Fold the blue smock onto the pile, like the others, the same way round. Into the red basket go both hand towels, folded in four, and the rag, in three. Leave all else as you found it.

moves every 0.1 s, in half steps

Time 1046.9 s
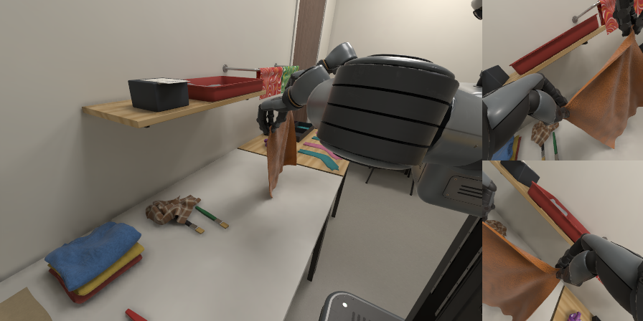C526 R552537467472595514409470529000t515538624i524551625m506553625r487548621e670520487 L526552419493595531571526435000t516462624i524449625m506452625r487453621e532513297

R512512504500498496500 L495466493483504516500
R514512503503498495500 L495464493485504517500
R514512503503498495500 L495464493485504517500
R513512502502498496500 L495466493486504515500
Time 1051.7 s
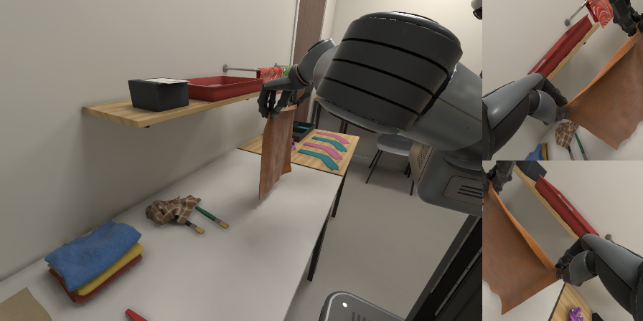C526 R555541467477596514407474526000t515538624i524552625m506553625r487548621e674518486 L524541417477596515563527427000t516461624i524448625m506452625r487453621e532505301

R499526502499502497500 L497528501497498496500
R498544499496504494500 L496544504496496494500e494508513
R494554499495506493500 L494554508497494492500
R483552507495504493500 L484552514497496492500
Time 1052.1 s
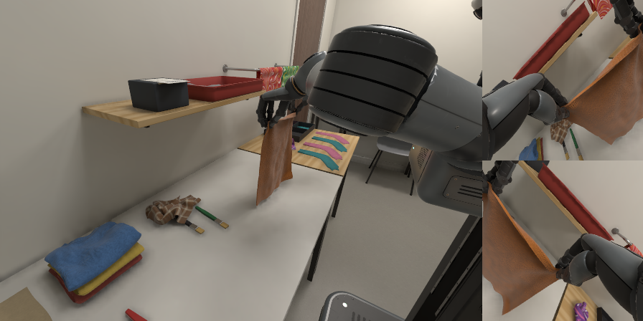C526 R554550467481597512407478530000t515538624i524552625m506553625r487548621e672522487 L524550418481597512567522429000t516461624i524448625m506452625r487453621e531507304

R471546517496502494500 L471548519496498494500
R461538525498500495500 L460540523496500494500
R457534528497500496500 L456536525498500495500
R458534526497500496500 L456536525500500496500
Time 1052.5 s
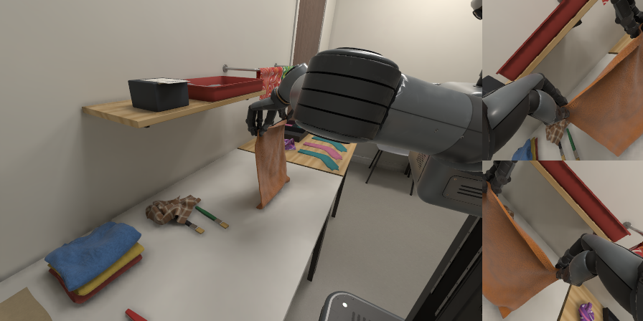C526 R546559472485598509406483531000t515538624i524552625m506553625r487548621e664530489 L515558424485598510568518428000t516461624i524448625m506452625r487453621e528511309

R461536525497500496500 L459538524499500497500
R461536525499500497500 L460540523499500497500e493514523
R463538526 L462540523499500497500
R463540524499500497500 L462542523499500497500
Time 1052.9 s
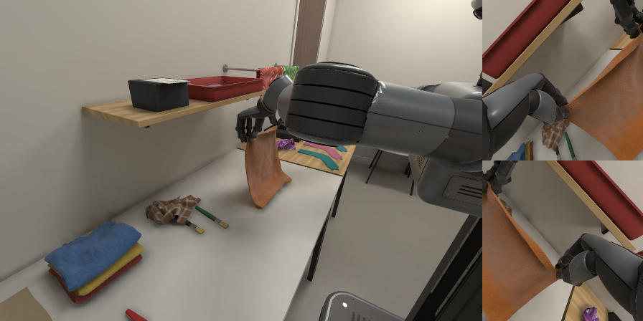C526 R538567477487599508406485531000t515538624i524552625m506553625r487548621e656536489 L507567429487599508568515428000t516461624i524448625m506452625r487453621e526515315

R463540524 L462544523499498497500
R463542524498500499500 L463544522499498497500
R464542523498500499500e469516496 L463544522
R466542523 L465546521499500497500
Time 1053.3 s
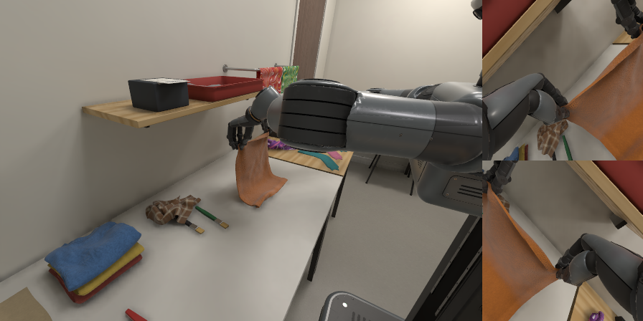C526 R530576482489599507406487531000t515538624i524552625m506553625r487548621e649540488 L499576434488599507568513428000t516461624i524448625m506452625r487453621e525520321

R466542523501500498500 L465546521
R467546522499500497500 L465546521501500498500
R467546522 L463548520501500498500
R468546520498500499500 L466548519499500497500e500520527
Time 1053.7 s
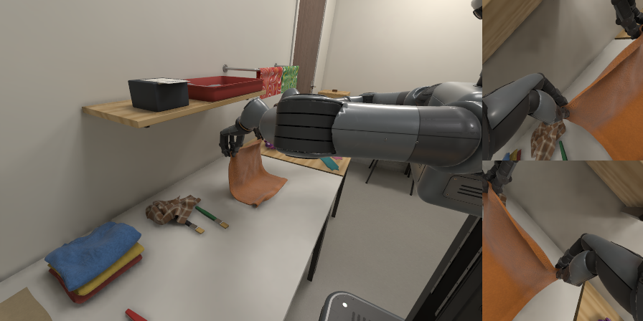C526 R523586486491599506405489531000t515538624i524552625m506553625r487548621e642545487 L492585438490599506569511428000t516461624i524448625m506452625r487453621e525525327

R470546521 L469550518e501518530
R470546521499500497500 L469548518499500497500
R472548520 L470552516
R473548518499500497500 L471552517499500497500
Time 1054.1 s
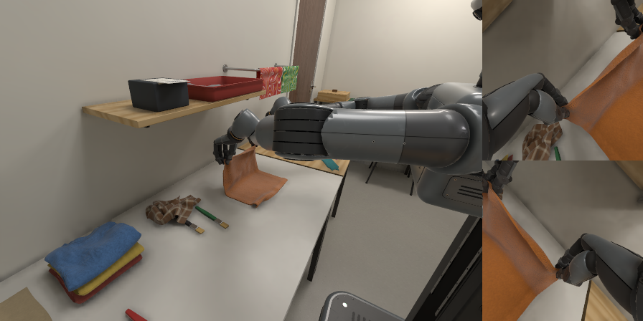C526 R516596490493600505405492531000t515538624i524552625m506553625r487548621e635549484 L486596442492600505569509428000t516461624i524448625m506452625r487453621e525530334

R476548517 L473552514499500497500
R480540514498500499500 L479542512
R487530509 L485532508
R493514505 L492516503500498500500
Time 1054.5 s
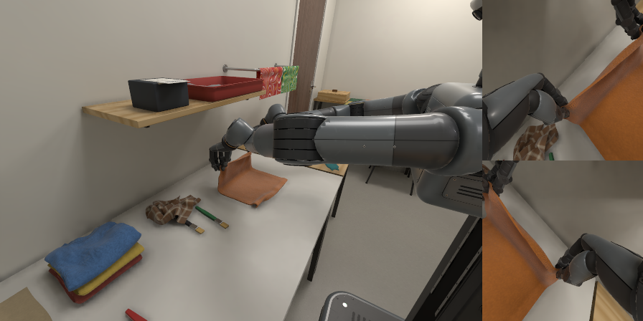C526 R512604493494600503405493531000t515538624i524552625m506553625r487548621e630553481 L482604445494600504569507428000t516461624i524448625m506452625r487453621e527535340

hold
L501500498500500500500
hold
hold
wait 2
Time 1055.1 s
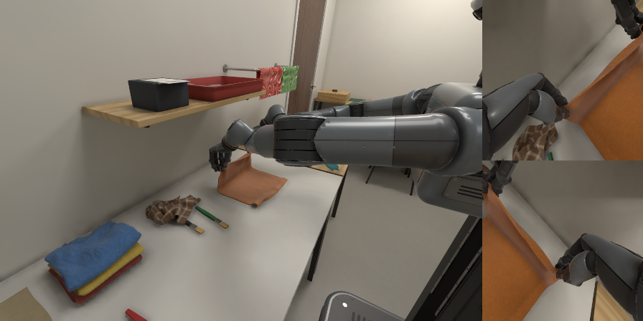C526 R512604493494600504405493531000t515538624i524552625m506553625r487548621e629553481 L482604445494600504569507428000t516461624i524448625m506452625r487453621e527536341

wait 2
R496494503502500501500 L495494502501500503500
R490486506503500504500 L488488505502500505500
R483480512505500507500 L484480510505500507500
R480476514508500511500 L480476514508500511500
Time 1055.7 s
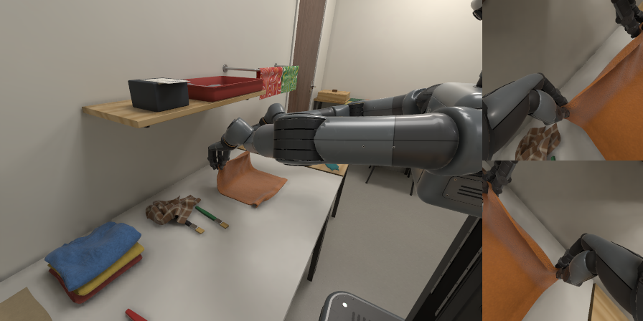C526 R510602495491599506405489531000t515538624i524552625m506553625r487548621e629553481 L480602446490599506569511428000t516461624i524448625m506452625r487453621e527536341

R475476514509500513500e492494498 L477476515507500512500
R474476516509500513500 L475476514507500512500
R473478518507500512500 L474476516509500513500
R474480516507500512500 L474480516509500513500
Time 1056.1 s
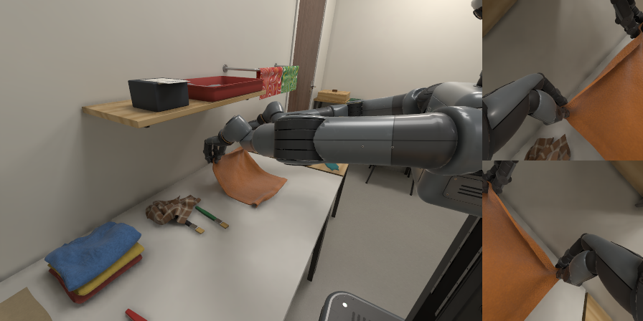C526 R504597498482598512407479530000t515538624i524552625m506553625r487548621e627552480 L474597450481598512567521429000t516461624i524448625m506452625r487453621e527537342

R473480518509500513500 L471480517509500513500
R473482518509500513500 L472482515509500513500
R480486514505500512500 L478486514506500510500
R484490510505500509500 L484490510505500507500
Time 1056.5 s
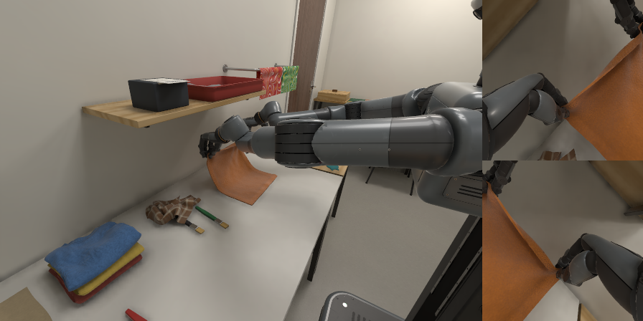C526 R498593502473595517409469529000t515538624i524552625m506553625r487548621e624553478 L468593454473595517565531431000t516461624i524448625m506452625r487453621e528539345

hold
hold
hold
L500500500
hold
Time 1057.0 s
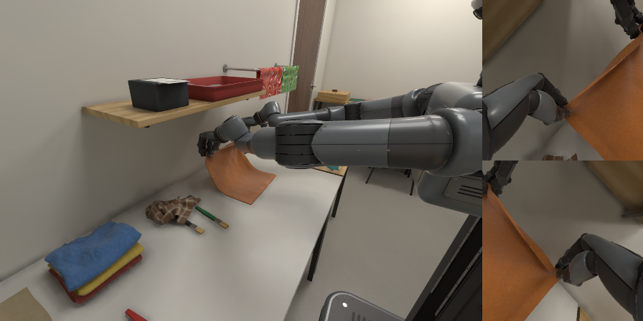C526 R497592502471594518410467528000t515538624i524552625m506553625r487548621e623554478 L467592454471594518564533431000t516461624i524448625m506452625r487453621e529539345

hold
hold
hold
R503508499499500497500 L503508495499500497500
R506520496496500494500 L508520493496500494500e499496502
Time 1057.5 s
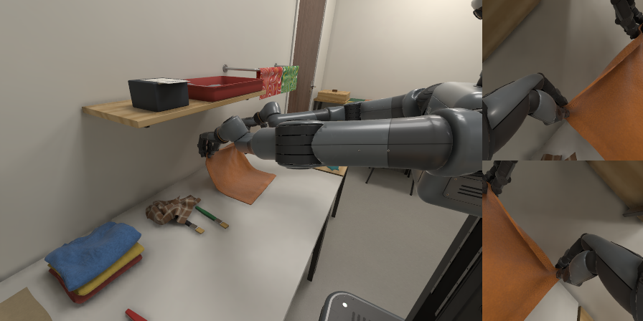C526 R498593502472595517410468528000t515538624i524552625m506553625r487548621e623554478 L468594454473595518565532431000t516461624i524448625m506452625r487453621e529540345

R512532493494498490500 L514534489494498490500e500496500
R519538489493498488500 L520538486493498488500
R526538484492498485500 L529538481491498487500
R530530479493498488500 L534530477492498489500
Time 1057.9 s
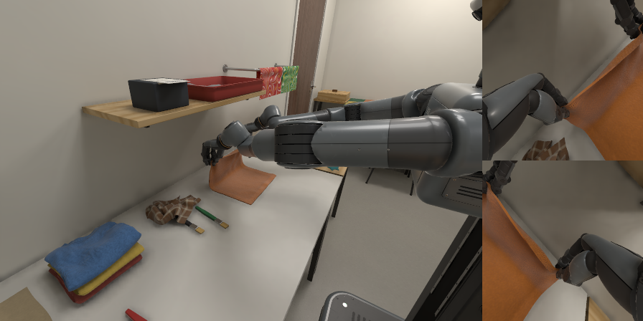C526 R502601499481598511407479529000t515538624i524552625m506553625r487548621e624554478 L473602451481597512568522430000t516461624i524448625m506452625r487453621e528539345

R538522477 L541522471496498496500
R542514474501496503500e547508517 L544512470501498503500
R545508473504496506500 L548508470504496506500
R545508473505498507500 L548508470504496506500
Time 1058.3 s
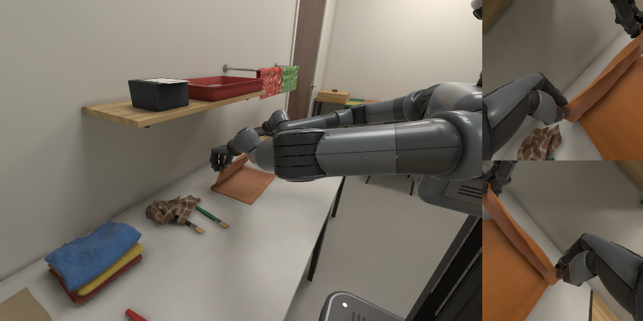C526 R511605494479597512406477526000t515538624i524552625m506553625r487548621e633556481 L483605444479597512569524432000t516461624i524448625m506452625r487453621e527541336

R545512473505498509500 L547512472505498507500
R543516472505496512500 L545516471506498510500e499516462
R540522473507496512500 L545522471505498512500
R539522475507498512500 L543524472505498512500
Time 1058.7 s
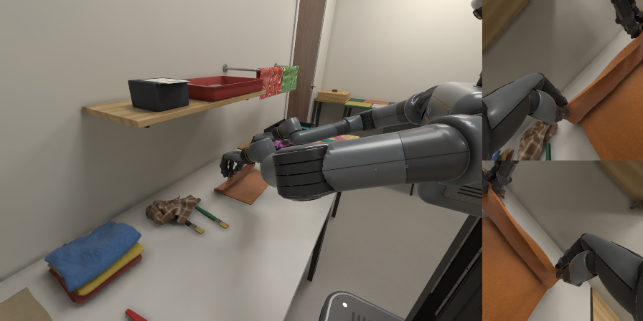C526 R520608488471594516408468523000t515538624i524552625m506553625r487548621e645562481 L492608438471594516568532434000t516461624i524448625m506452625r487453621e526545328

R539526475507498512500 L542528474507498512500
R538528477506496514500 L542530474507498512500
R537534476506496514500 L539534475507498512500e509530482
R533536478505498512500 L538536477507498512500
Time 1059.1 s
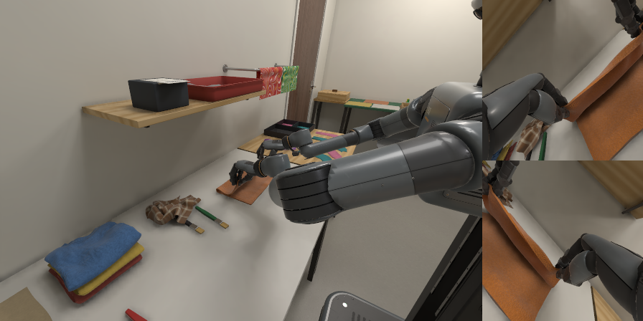C526 R528615483462590520411458520000t515538624i524552625m506553625r487548621e656571477 L500615433462590521566542438000t516461624i524448625m506452625r487453621e528552322

R532538480505498512500 L537538478505498512500
R530538479505496512500 L536538477505498512500
R533536478505498509500 L537536476505498509500
R535532479504498506500e537534465 L538532477504498506500
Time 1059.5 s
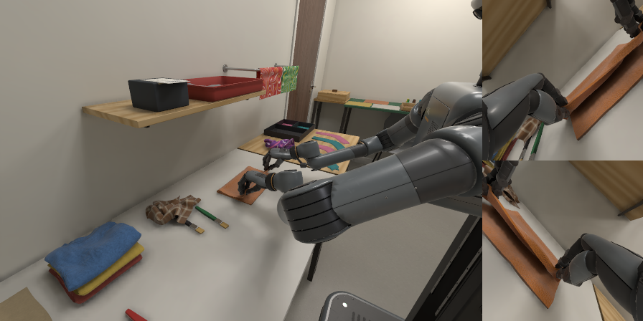C526 R534622479455586523415451517000t515538624i524552625m506553625r487548621e665581469 L508623428455586523563549440000t516461624i524448625m506452625r487453621e531560319

R529526483504498506500e530524470 L531524482502498505500
R520518487e522518478 L522518486503498504500
R510510494e511510487 L512510493
Re504504497
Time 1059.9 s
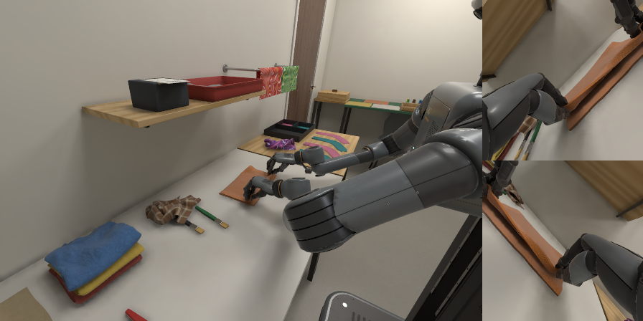C526 R538625477453585524416449516000t515538624i524552625m506553625r487548621e670585465 L512626426453585524563552442000t516461624i524448625m506452625r487453621e533563318

hold
hold
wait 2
R502500501 L503500499
R501500503 L505500498
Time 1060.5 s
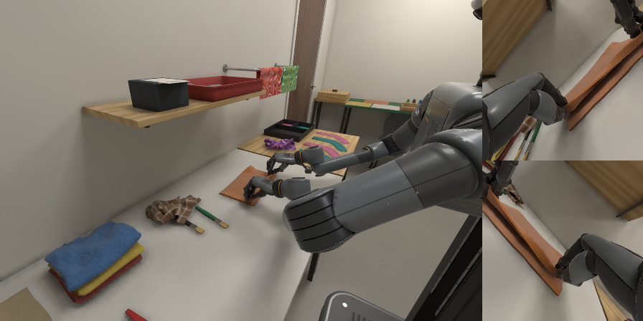C526 R538626477453585523415449516000t515538624i524552625m506553625r487548621e670585465 L512626426453585524563552442000t516461624i524448625m506452625r487453621e533563318

R503498504 L507500499
L507498499
hold
hold
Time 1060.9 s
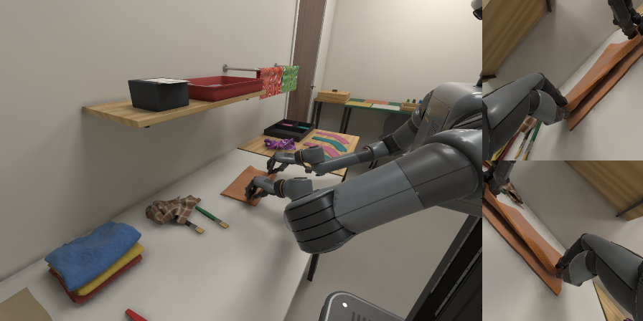C526 R538625477453585523415449516000t515538624i524552625m506553625r487548621e670585465 L514626426453585524563552442000t516461624i524448625m506452625r487453621e533564318

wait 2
Rt508541477m500486492 Lt507461477m500513492r500499501
Rt505527487i499486493m500496496r499509501 Lt504474488i499515493m500502497r499491502
Rt503498498i501512501m500513499r498520502 Lt501503498i501489501m500480502r498478502
Rt502476500i503529500m500526500r497528501 Lt501525501i503471501m500468502r497468501
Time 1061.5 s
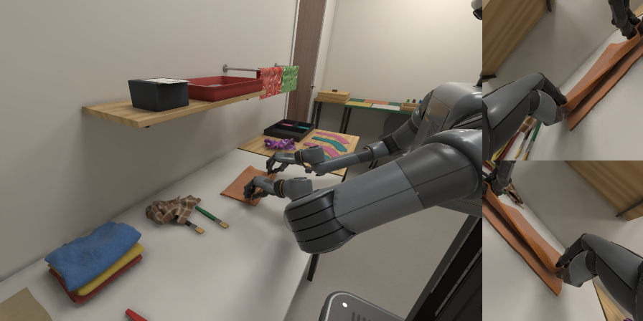C526 R538625477453585523415449516003t516539622i524558626m506560624r486561623e670585465 L514626426453585524563552442002t516461622i524443626m506442625r486438623e533564318

Rt502470501i502525500m500523500r498527499 Lt501531500i503474499m500473500r498478499
R500500500t501473501i502522498m500518500r498517498 Li502479498m500484498
Rt500489500i501508499 Lt500511499i501492498m500493498r499494498
Rm500503500 Lt500502500
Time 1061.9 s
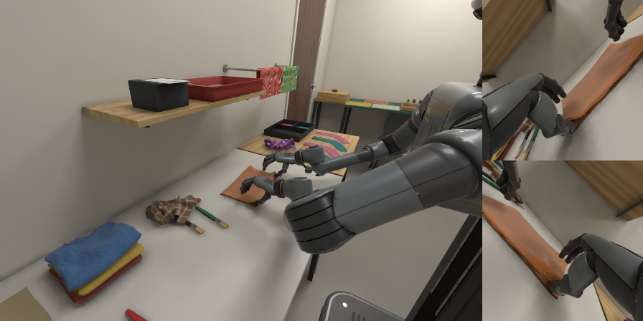C526 R538625477453585524416449516054t517511624i527583625m506582625r484582621e670585465 L514626425453585524563552442054t517489623i527418625m506419624r484420621e533564318

hold
Ri500499500 Lr500499500
Lt499500500
hold
R500498500 L500498500
R500496500 L500496500
R500496500 L500496500
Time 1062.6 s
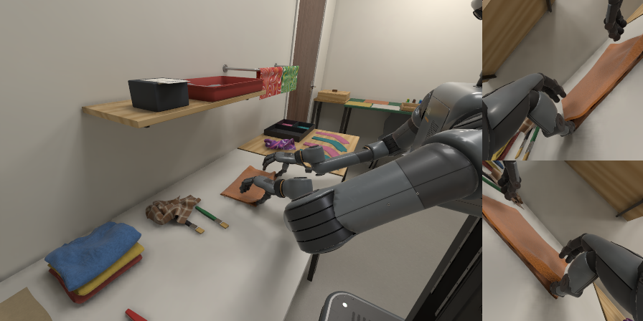C526 R538625477453585523415449516054t517511624i527582625m506582625r484583621e670585465 L514625425453585524563552442054t516488623i527418624m506418624r484418621e533564318

R500496500 L500496500
R500494500t500501500 L500494500e496490503
R500492500 L502492501
R501492498 L503492499
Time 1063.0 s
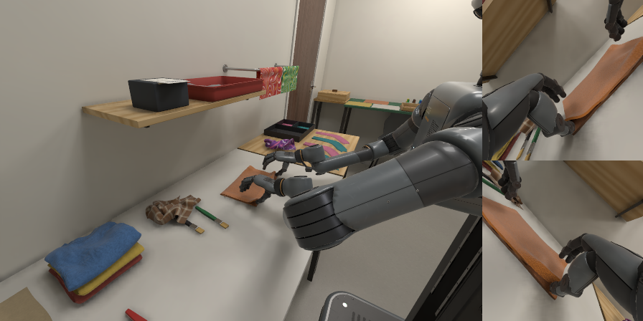C526 R538624477453585523415449516054t517511624i527582625m506582625r484583621e670584466 L514624426453585524563552442054t516488623i527418624m506418624r484418621e532562318

R504492497 L504494497
R504490497 L504492497
R505488498 L506488496
R506484496 L506484496
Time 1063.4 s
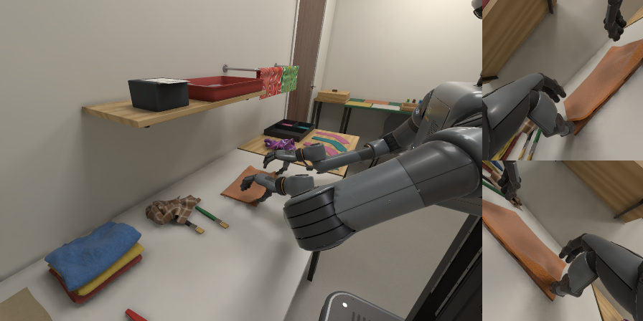C526 R539622477453585523415449515054t517512624i527582625m506582625r484583621e671583467 L515622425453585524563552442054t516488623i527418624m506418624r484418621e532562317

R509482495 L507480495
R510478494 L508478493
R511472492 L512472493
R512468490e512478517 L514468494
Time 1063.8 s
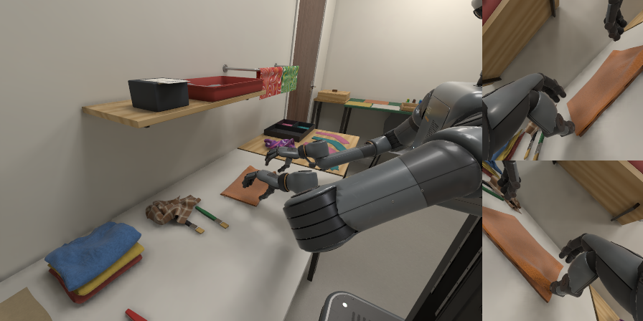C526 R541617475453585523415449516054t517512624i527582625m506582625r484583621e673580469 L517617424453585524563552442054t516488623i527418624m506418624r484418621e532560315

R513468491e514476518 L513466491
R512466493e513478515 L513466491
R512468493e512480512 L511468492
R510472494e511482510 L510474494
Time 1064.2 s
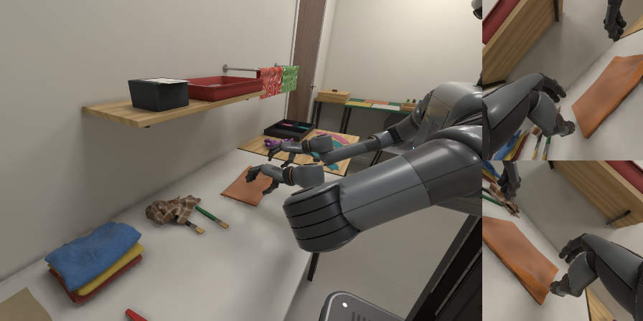C526 R544610474453585524415449516054t517512624i527582625m506582625r484583621e676575472 L519610422453585524563552442054t516488623i527418624m506418624r484418621e531557313

R506484496e506490505 L506484496
Re501496503
R500500500
hold
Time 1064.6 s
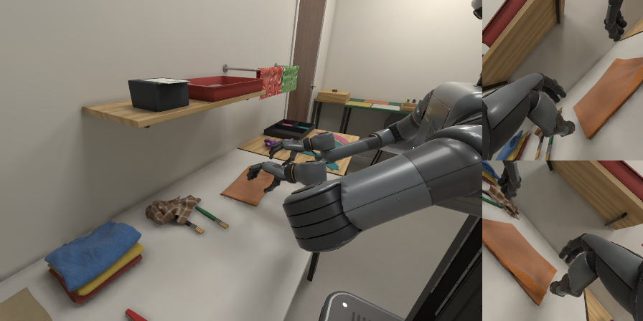C526 R545608473453585524415449515054t517512624i527582625m506582625r484583621e677574473 L520608421453585524563552442054t516488623i527418624m506418624r484418621e530556312

R498500499500498500500 L500500500500502500500
R496500496499492497500 L498498495498506499500
R493500492499486493500 L494494486499510497500
R485498486497478487500 L491490478498518495500e495460455
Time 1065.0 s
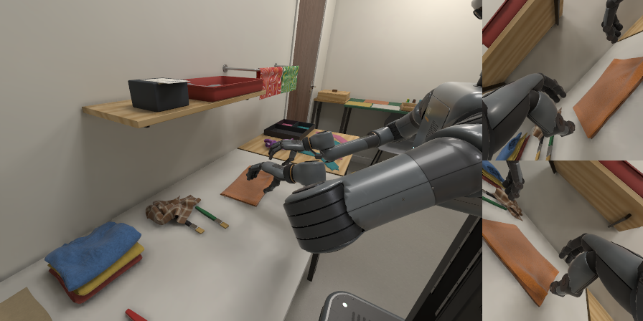C526 R544608472454586521414451511054t517512624i527582625m506582625r484583621e676571475 L520607420454585525561551439054t516488623i527418624m506418624r484418621e530554310

R479498479495472482500 L487486471499524493500e499450444
R477498475495470482500 L485484468500526491500e504448437
R477500475495470482500 L485486468500526491500
R475500474495468482500 L485486466500526491500
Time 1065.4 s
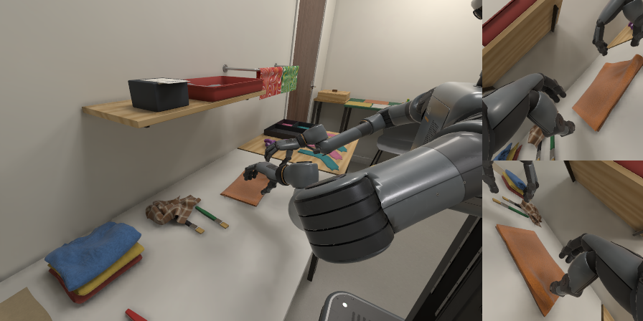C526 R539608467462592509408463493054t517512624i527582625m506582625r484583621e666557484 L517605414465588532551547428054t516488623i527418624m506418624r484418621e531544297

R473498473494468481500 L483486467498526490500
R471500472494468481500 L481486466498526490500
R468498471495470482500 L479486465499526493500
R469498472495472482500 L482490469499524493500
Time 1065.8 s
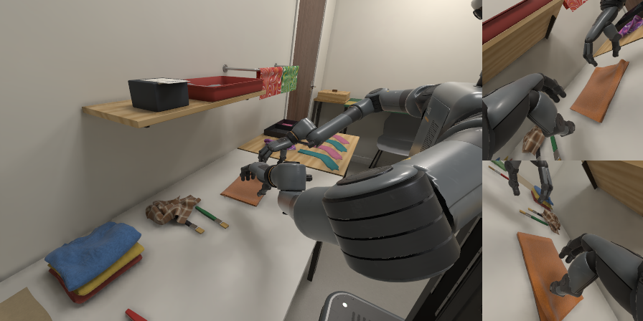C526 R533608460474596498408474472054t517512624i527582625m506582625r484583621e651540489 L514602407477590537539543419054t516488623i527418624m506418624r484418621e535536286

R472500471495474484500 L485490472499520493500
R474500476498476486500 L484492474499520493500
R474500476504478488500 L484492474498520495500
R471498472505478489500 L482492473497518496500
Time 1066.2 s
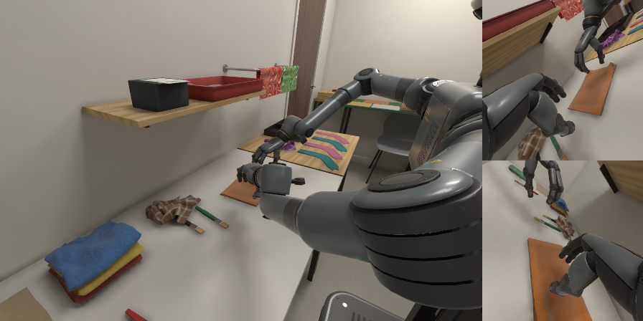C526 R527609455484599494412483455054t517512624i527582625m506582625r484583621e632521485 L511600401486591538528541413054t516488623i527418624m506418624r484418621e539534281

R467504464506474487500 L480490472495520497500
R458510455509468487500 L477490469492524498500
R451514451511466487500 L477490466492526498500
R448518448510468489500 L476490463492526498500
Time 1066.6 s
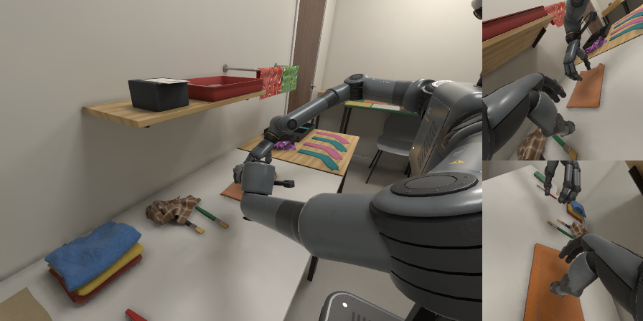C526 R519610446494600497423494436054t517512624i527582625m506582625r484583621e619529480 L506598394494593535513536408054t516488623i527418624m506418624r484418621e541533278

R450520448510468489500 L474490463492526498500
R453524450510468489500e422532437 L474490463491526500500
R460530454512468490500 L474490463491526500500
R466538456512468490500 L473492460492524498500e495504506
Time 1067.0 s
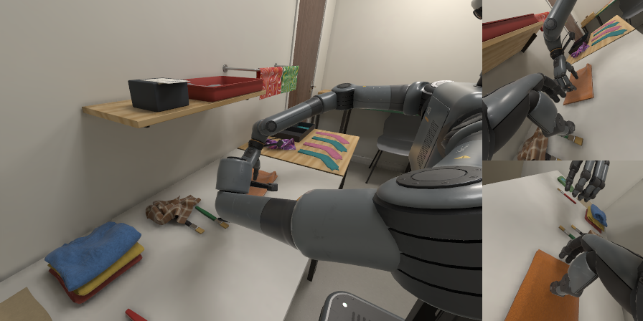C526 R509616435502600505441505419054t517512624i527582625m506582625r484583621e603536467 L501596386500595530495530405054t516488623i527418624m506418624r484418621e540531278

R477542466508474493500 L477492466494522499500
R487542480504484497500 L484496474494516499500
R495528493502492501500 L491496487496510500500
R500512500
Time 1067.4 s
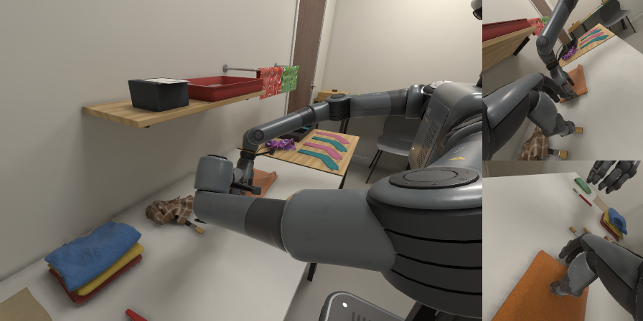C526 R506624430505599509453510412054t517512624i527582625m506582625r484583621e595544456 L497595380504597526483526405054t516488623i527418624m506418624r484418621e539532279

L500498500
hold
L501500498
R500506500
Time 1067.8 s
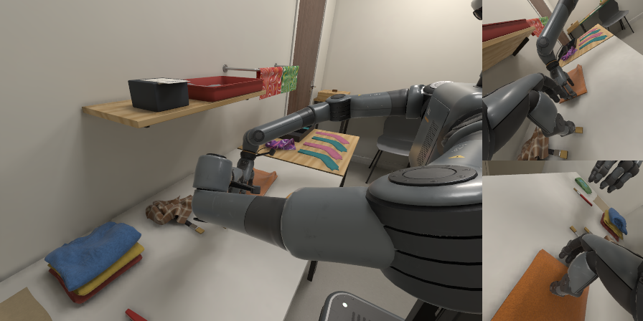C526 R506624430505599509453510412054t517512624i527582625m506582625r484583621e595544456 L497595380504597525482526405054t516488623i527418624m506418624r484418621e539532279

R500514500
R500520500
R500520500
R500514500
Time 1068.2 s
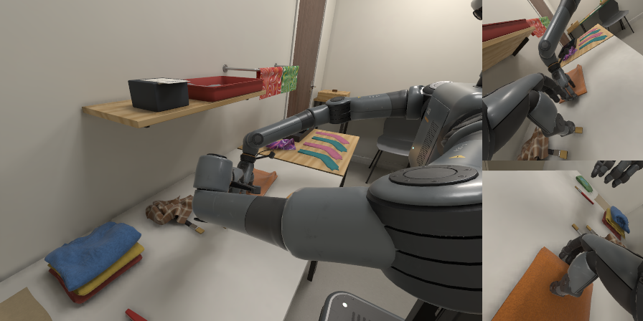C526 R506628430505599509453510412054t517512624i527582625m506582625r484583621e595546454 L497595380504597525483526405054t516488623i527418624m506418624r484418621e539532279

hold
hold
hold
R500502500
R500504500
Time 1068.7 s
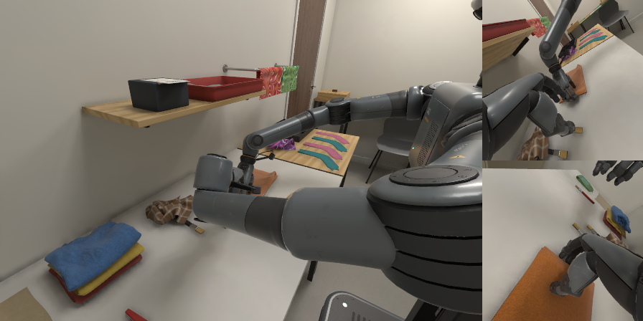C526 R506629430504599509453510412053t517512624i527582625m506582625r484583621e595547454 L497595380504597525483526405054t516488623i527418624m506418624r484418621e539532279

R500506500
R502508501
hold
R502506501501500498500i500501500m500501500
Rt500499500
hold
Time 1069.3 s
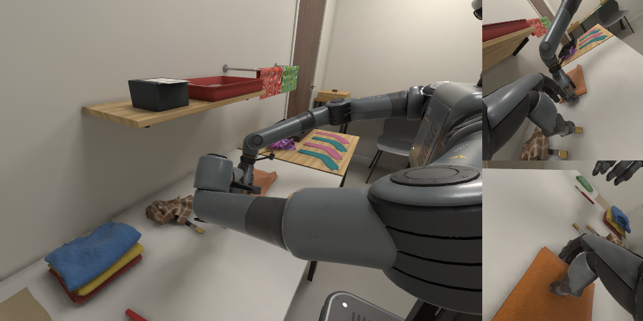C526 R506629430505600509453510412054t517511624i527582625m506582624r484583621e595547453 L497595380504597525483526405054t516488623i527418624m506418624r484418621e539532279

hold
Rt500504500i500496500m500496500r500496500
R502506501500500500500t500505500i500495500m500495500r500495500
R501506503497500501500r500495500
R503506504497500501500t500505500i500495500m500495500r500495500
R501506503497500501500i500495500m500495500r500495500
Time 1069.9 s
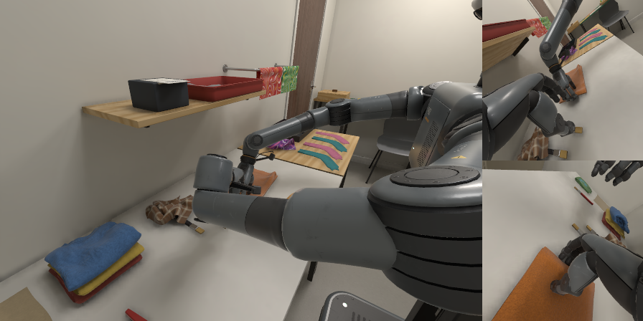C526 R506629430504600507453508412046t517515624i526578625m506577624r485577621e595548454 L497595379504597525483526405054t516488623i527418624m506418624r484418621e539532279

Rt500504500m500495500r500495500
R502506501t500505500i500495500m500495500r500495500
Ri500495500m500495500r500495500
Rt500505500i500495500m500495500r500495500
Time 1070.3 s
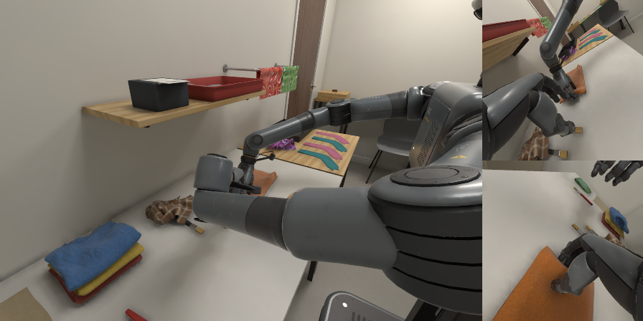C526 R506629430504600506453507412038t517517624i526573625m506570624r485571621e595548454 L497595380504597525483526405054t516488623i527418624m506418624r484418621e539532279

Rt500506500i500495500m500495500r500495500
R500506500499500502500i500495500m500495500r500495500
Rt500507500i500495500m500495500r500495500
Rt500508499i500495500m500495500r500495500
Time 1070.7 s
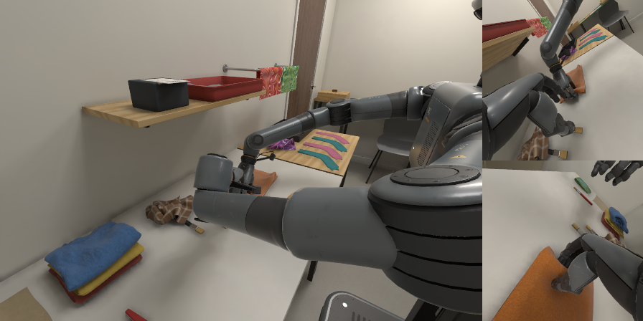C526 R506629430503600506452507412030t517519624i525567625m506564625r486565621e595548454 L497595380504597525483526405054t516488623i527418624m506418624r484418621e539532279

R501506498497498501500t500503499i500495500m500495500r500495500
Ri500495500m500495500r500495500
Ri500495500m500495500r500495500
Ri499495500m500495500r500495500
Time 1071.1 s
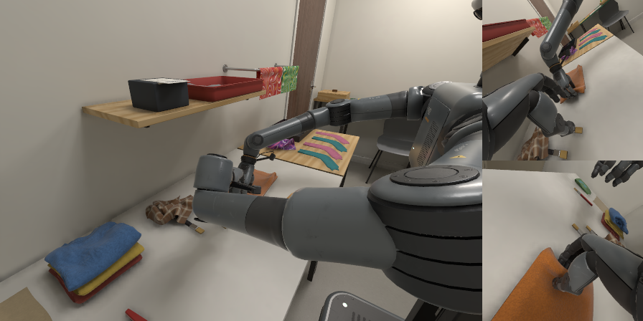C526 R506629430503600506453506412023t516520623i525561625m506558625r486559621e595548454 L497595380504597525483526405054t516488623i527418624m506418624r484418621e539532279

R501506498497500501500i499495500m500495500r500495500
Ri499494500m500494500r500495500
Ri499494500m500494500r500494500
R500508500i499493499m500494499r501494500
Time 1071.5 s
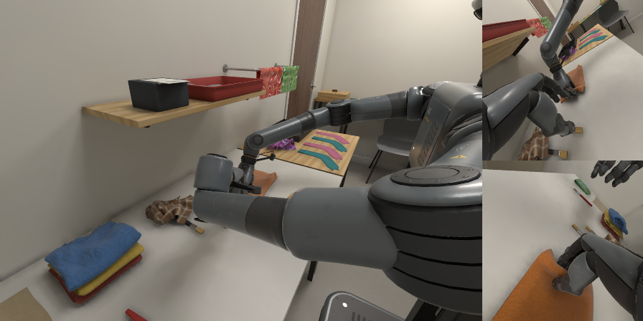C526 R506629430502600505453506412018t516520623i524555625m506553626r487553621e596548455 L497595380504597525483526405054t516488623i527418624m506418624r484418621e539532279

Ri499493499m500494499r500495500
Rt501514498i499493497m500496497
R502506501t503531492i499485493m500492495
Rt505545483i498478488m500487492
